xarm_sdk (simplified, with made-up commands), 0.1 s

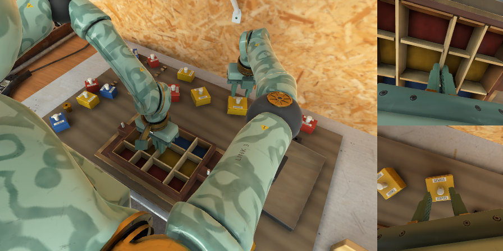R 703 -104 92, 15 9 -99, 50 -87 0, 36. L 398 11 51, 0 0 -100, -1 100 0, 5. Base. Camera 114 -270 639, 53 34 -78, 54 -84 0
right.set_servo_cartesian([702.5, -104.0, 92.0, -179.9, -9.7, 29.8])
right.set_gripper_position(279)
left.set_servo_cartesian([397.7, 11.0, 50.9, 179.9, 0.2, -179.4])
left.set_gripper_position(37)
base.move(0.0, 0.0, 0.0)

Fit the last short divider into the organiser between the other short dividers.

right.set_servo_cartesian([702.1, -104.0, 85.2, -179.9, -9.7, 29.8])
left.set_servo_cartesian([397.3, 11.0, 50.3, 179.9, -0.4, -179.4])
left.set_gripper_position(153)
base.move(0.0, -0.2, 0.0)
